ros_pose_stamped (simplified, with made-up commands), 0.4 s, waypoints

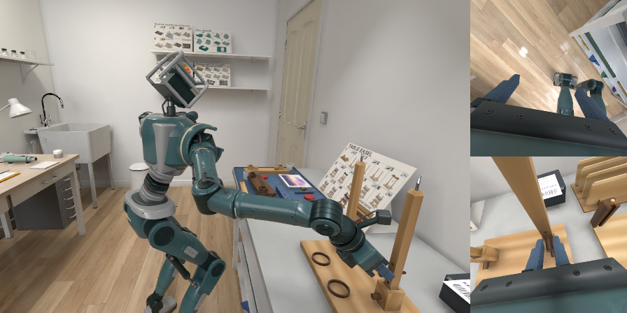R 125 -867 124, 60 -45 -67, -59 -81 1, 20. L 330 332 135, 0 0 -100, 0 -100 0, 110. Base. Camera -435 -979 514, 63 73 -28, 76 -65 3
right_pose: {position: {x: 0.1251, y: -0.8672, z: 0.1238}, orientation: {x: 0.867, y: -0.284, z: 0.387, w: 0.130}}
right_gripper: {position: 0.0196}
left_pose: {position: {x: 0.3297, y: 0.3317, z: 0.1345}, orientation: {x: 1.000, y: 0.000, z: 0.000, w: 0.000}}
left_gripper: {position: 0.1100}
base: {forward: 0.0000, left: 0.0000, turn_left: 0.000}

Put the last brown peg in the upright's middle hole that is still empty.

right_pose: {position: {x: 0.1233, y: -0.8656, z: 0.1236}, orientation: {x: 0.867, y: -0.284, z: 0.387, w: 0.131}}
left_pose: {position: {x: 0.3296, y: 0.3317, z: 0.1346}, orientation: {x: 1.000, y: 0.000, z: 0.000, w: 0.000}}
